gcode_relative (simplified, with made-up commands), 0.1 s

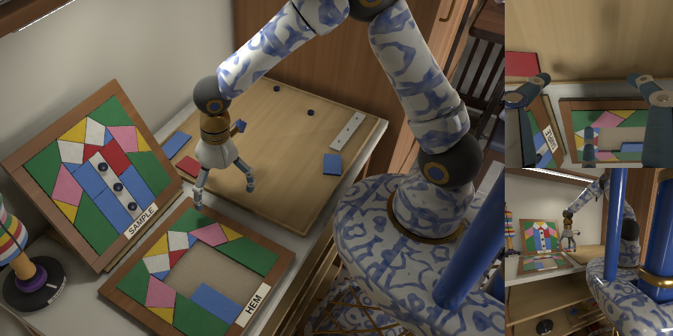R 450 230 62, -1 3 -100, -92 38 2, 124, tips 0 -70 147, 61 35 146, -61 35 146. Base. Camera -59 680 845, 46 -51 -73, -75 -66 -1

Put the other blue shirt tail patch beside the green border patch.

G91 G1 X23.2 Y-14.4 Z0.0 A-0.2 B0.1 C-3.2 S124.3
